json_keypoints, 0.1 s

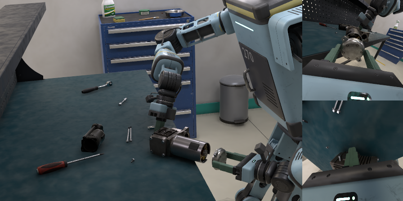R 449 -30 31, 31 30 -90, -63 -65 -43, 0. L 273 183 28, 70 -71 1, -71 -70 -3, 71. Base. Camera 655 1385 697, -13 -93 -34, -99 15 -5
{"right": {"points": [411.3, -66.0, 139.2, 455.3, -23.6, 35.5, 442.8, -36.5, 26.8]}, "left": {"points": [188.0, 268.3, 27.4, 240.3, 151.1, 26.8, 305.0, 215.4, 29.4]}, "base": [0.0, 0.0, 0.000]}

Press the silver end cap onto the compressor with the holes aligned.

{"right": {"points": [409.3, -63.8, 139.2, 453.4, -21.1, 35.6, 440.7, -34.2, 26.7]}, "left": {"points": [188.1, 268.5, 27.5, 243.8, 154.7, 27.2, 301.6, 212.1, 29.5]}, "base": [0.0, -0.1, 0.000]}
